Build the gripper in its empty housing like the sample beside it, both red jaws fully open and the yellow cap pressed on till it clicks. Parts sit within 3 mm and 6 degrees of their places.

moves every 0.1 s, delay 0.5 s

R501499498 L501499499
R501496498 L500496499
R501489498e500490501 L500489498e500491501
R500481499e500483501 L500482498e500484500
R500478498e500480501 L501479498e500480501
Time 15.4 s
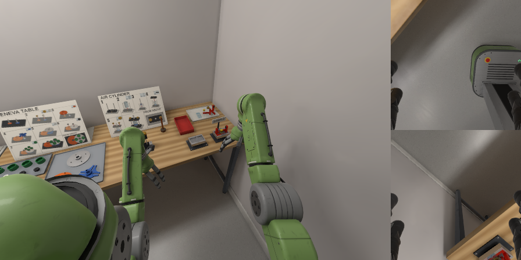C542 R547637361500600500408500538126t518426647i518574647m482574647r482426647e549602288 L442659341500600500592500462126t518574647i518426647m482426647r482574647e457622269

R501482498e500483501 L501482498e500482501
R501490498e501490501 L501489498e500489501
L500496499
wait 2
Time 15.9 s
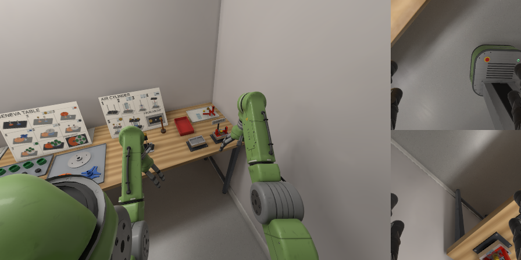C542 R547636361500600500408500538126t518426647i518574647m482574647r482426647e549602288 L442658341500600500592500462126t518574647i518426647m482426647r482574647e457622269

hold
R505499491t500502500i500499500m500499500r500501500 L495499503
R510500483t500507500i500493500m500493500r500507500 L487499508
R518502472500499500500t500512500i500488500m500488500r500512500 L478500505
R524504463500498500500t500511500i500489500m500489500r500511500 L470500497
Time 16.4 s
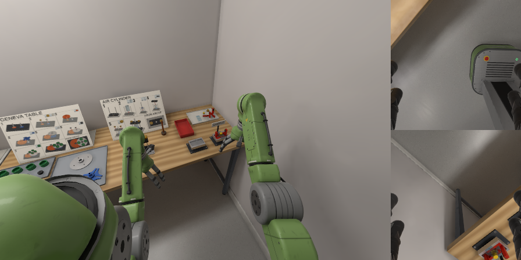C542 R547636361500600500408500538126t518426647i518574647m482574647r482426647e549601289 L442659341500600500592500462126t518574647i518426647m482426647r482574647e457621269

R529507455500498500500t500509499i500491499m500491499r500509499e512500457 L461499488e492508503
R531509451499498500500t500503502i500491502m500491502r500509502e512501455 L455499481e491509500
R532512450499498500500t500494500i500500499m500500499r500500499e511506457 L454499470
R532516451498498500500t500498500i500500499m500500499r500500499 L459500456
R532519452498498500500t500501499i500501499m500501499r500499499 L472500436
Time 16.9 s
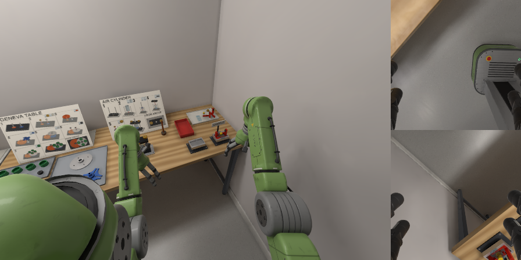C542 R552637353500600501407500537113t518436647i518564647m482564647r482436647e550602282 L436659343500600499592499462126t518574647i518426647m482426647r482574647e455621272

R532522453499498500500t500504499i500497500m500497500r500503500e506520462 L486500422
R530523456t500515501i500480501m500480501r500520501e504523466 L494499427
R526523461499499500500t500502500i500501500m500501500r500499500 L495498442
R519518472i500504500m500504500 L493499463
R511513482498499499500 L491501480
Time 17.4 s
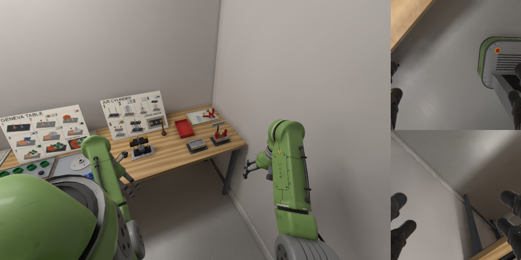C542 R568644330500600501406500534105t518437647i518558647m482558647r482442647e556607260 L414660328501600501592500462126t518574647i518426647m482426647r482574647e452625269

R504506492i500505499m500505499r500495499 L493501493
R501502497 L497501498
hold
hold
hold
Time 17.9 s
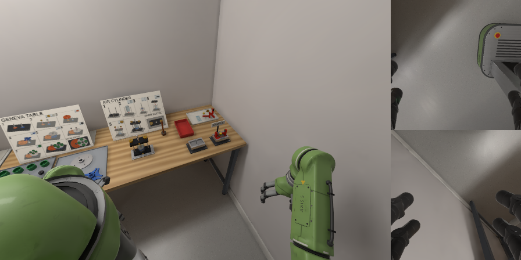C542 R580654313499600501405499532096t518443647i518555647m482555647r482444647e557617244 L410659300500600501592501462126t518574647i518426647m482426647r482574647e464625254

L500499498
hold
R499499499
hold
R500499498
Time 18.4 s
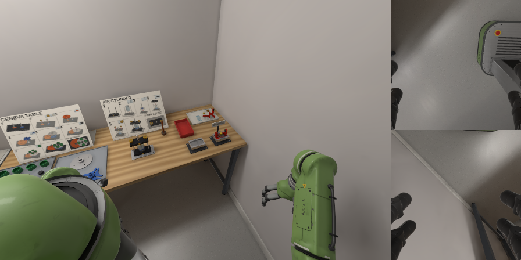C542 R582655311500600500405500532100t518442647i518558646m482558646r482442646e558617242 L409660299500600500592500462126t518574647i518426647m482426647r482574647e465625253

hold
hold
B501500501
B505499504
B511497508
B517496512
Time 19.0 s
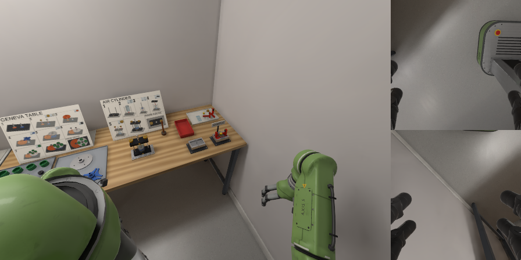C542 R582655310500600500405501532100t518442647i518558646m482558646r482442646e558617242 L409660298500600500592500462126t518574647i518426647m482426647r482574647e465625253

B523495517
B528494521
B534492525
B539491528
B544491532
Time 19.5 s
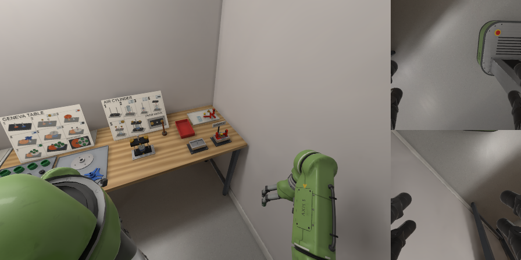C542 R582654311501600500405501532100t518442647i518558646m482558646r482442646e558617243 L409660299500600500592500462126t518574647i518426647m482426647r482574647e465625255

B547490536
B552489539
B556489541
B559489543
B561488545
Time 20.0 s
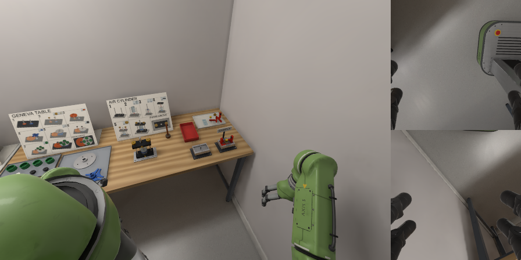C542 R582655311501600500405501532100t518442647i518558646m482558646r482442646e558617242 L409660299500600500592500462126t518574647i518426647m482426647r482574647e465625254

B564487547
B566487549
B567487550
B567487550
B567487549
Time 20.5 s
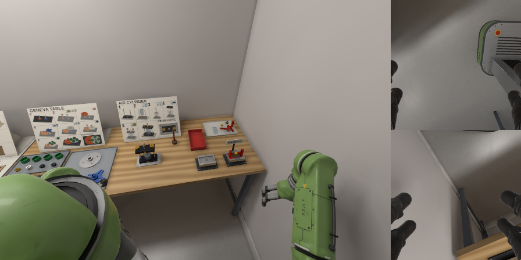C542 R582655311500600500405500532100t518442647i518558646m482558646r482442646e557617242 L409659299500600500592500462126t518574647i518426647m482426647r482574647e464625254

B567487549
B565487549
B564487548
B562488546
B560488544
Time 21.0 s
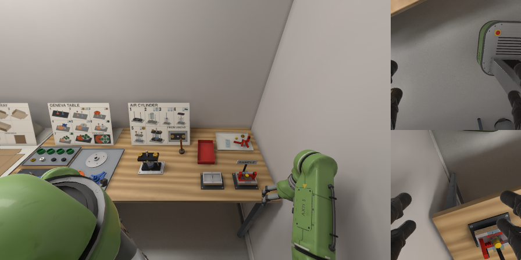C542 R581655310500600500405500532100t518442647i518558646m482558646r482442646e557617242 L409659299500600500592500462126t518574647i518426647m482426647r482574647e464625254

B556489541
B553489539
B549490536
B545490533
B540491530
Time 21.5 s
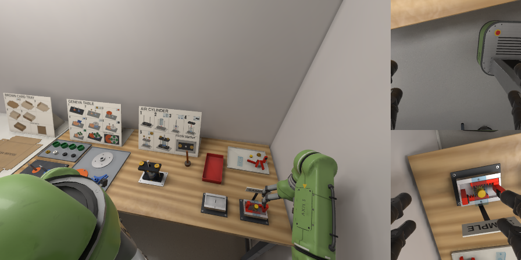C542 R581655310500600500405500532100t518442647i518558646m482558646r482442646e557617242 L409659298500600500592500462126t518574647i518426647m482426647r482574647e464625253

B534493526
B529494522
B524495517
B519496514
B512497509
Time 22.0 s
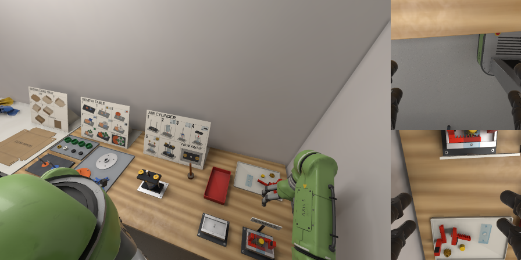C542 R581655310500600500405500532100t518442647i518558646m482558646r482442646e557617241 L409659298500600500592500462126t518574647i518426647m482426647r482574647e464625253

B506498505
hold
hold
hold
hold
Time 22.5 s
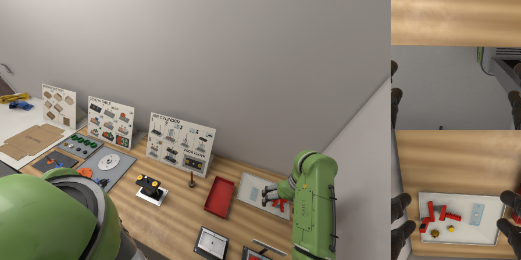C542 R581655310500600500405500532100t518442647i518558646m482558646r482442646e557617241 L409659298500600500592500462126t518574647i518426647m482426647r482574647e464625253

hold
hold
hold
hold
hold
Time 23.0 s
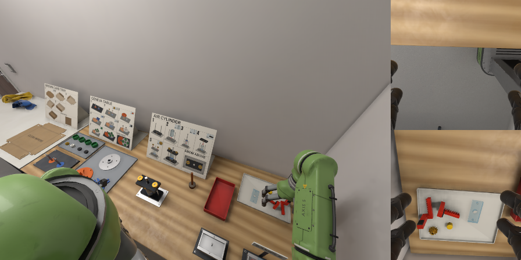C542 R582655310500600500405500532100t518442647i518558646m482558646r482442646e558617242 L409659298500600500592500462126t518574647i518426647m482426647r482574647e465625254

R502500500t500504499i500496500m500496500r500504500
R504502504t500510499i500491500m500491500r500510500
R507505507t500512500i500487500m500487500r500513500
R510507510500499500500i500487500m500487500r500513500
R514508513t500505500i500487500m500487500r500513500
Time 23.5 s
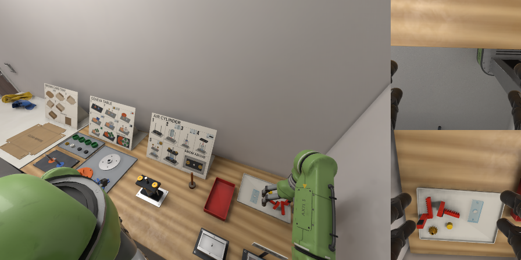C542 R582655310500600500405500532100t518442647i518558646m482558646r482442646e557617241 L409660298500600500592500462126t518574647i518426647m482426647r482574647e464625253

R517509516t500503500i500488500m500488500r500512500
R520510518501499500500t500504500i500488500m500488500r500512500
R521512520t500507500i500488500m500488500r500512500
R522513521501499500500t500509500i500488500m500488500r500512500
R522513521501499500500t500512500i500488500m500488500r500512500
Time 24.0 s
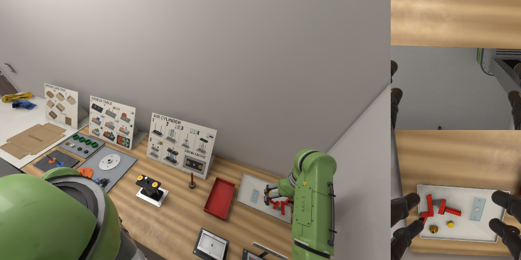C542 R584657313500600499405500531077t518453647i518547646m482547646r482454646e559618245 L409660299500600500592500462126t518574647i518426647m482426647r482574647e465625254

R522512521501498499500t500512500i500488500m500488500r500512500
R522512521t500512500i500490500m500490500r500510500
R521513521501499499500t500512500i500495500m500495500r500505500
R520515520501499500500t500512500i500496500m500496500r500504500
R519517518502499500500t500506498i500489496m500489496r500511496
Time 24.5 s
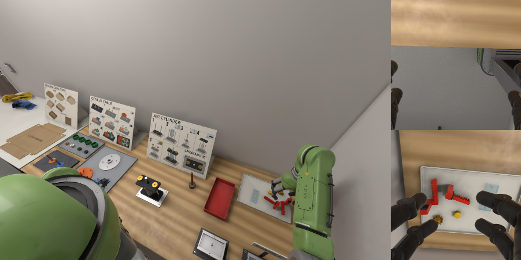C542 R594663323500600499404500530052t518462647i518529646m482529646r482471646e565620256 L409659298500600500592500462126t518574647i518426647m482426647r482574647e465625253

R518518516502499499500t500501500i500499500m500499500r500501500
R515520514t500503499i500497499m500497499r500503499
R512522512501499499500t500513496i500487495m500487495r500513495
R509524509501499500500t500500501i500503501m500503501r500497501
R507524507t500501500i500498500m500498500r500502500
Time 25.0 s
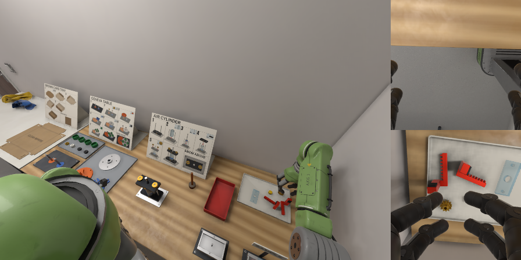C542 R605670335500600498404500527021t518480647i518517647m482517647r482483646e573620267 L409659298500600500592500462126t518574647i518426647m482426647r482574647e465625253

R504521503t500494503i500510504m500509503r500491503
R502518501m500505502
R500513499
R500509499
hold
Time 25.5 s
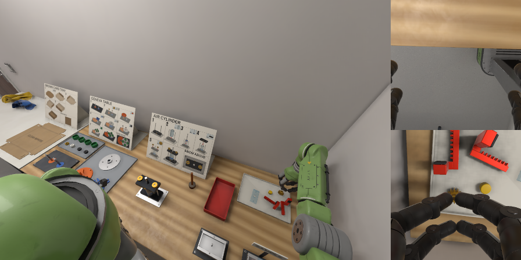C542 R612681342500600499403500525000t518490644i518506643m482507643r482493643e578620274 L409659298500600500592500462126t518574647i518426647m482426647r482574647e464625253

R499501499
hold
hold
R499504499
R499510498500501500500
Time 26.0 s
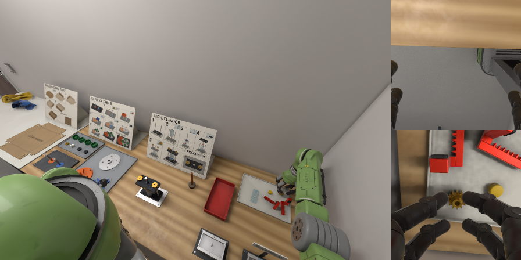C542 R614690343500600500403500525015t518484647i518515647m482515647r482485646e578622275 L409659298500600500592500462126t518574647i518426647m482426647r482574647e464625253

R499514498
R499514498
R499511499
R499507499
hold
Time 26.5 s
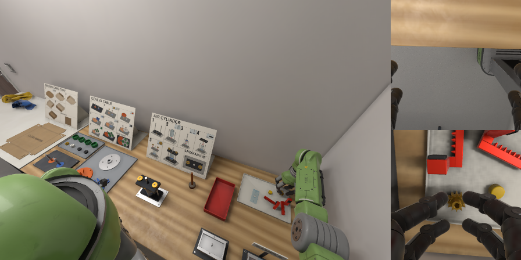C542 R613691343500600500403500526015t518484647i518516647m482515647r482485646e578623275 L409659298500600500592500462126t518574647i518426647m482426647r482574647e464625253

R500500499
R500500499
hold
Rt500503500i500497500m500497500r500502500
Rt500506500i500494500m500495500r500504500
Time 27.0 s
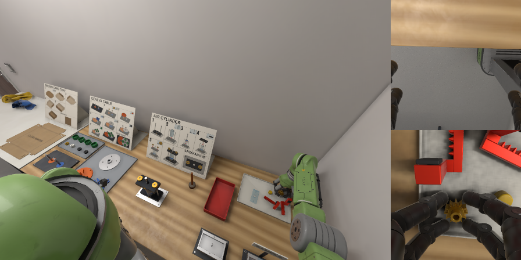C542 R613697343500600500404500526015t518484647i518515647m482515647r482485646e578624275 L409659298500600500592500462126t518574647i518426647m482426647r482574647e464625253

hold
Rt500506500i500494500m500494500r500504501
Rt500506500i500493499m500494500r500504500
Rt500501499i500493499m500499499r500505500
Ri500493499r500506499
Ri500499499m500501499r500505500
Rt500505498i500496498m500494498r500502498
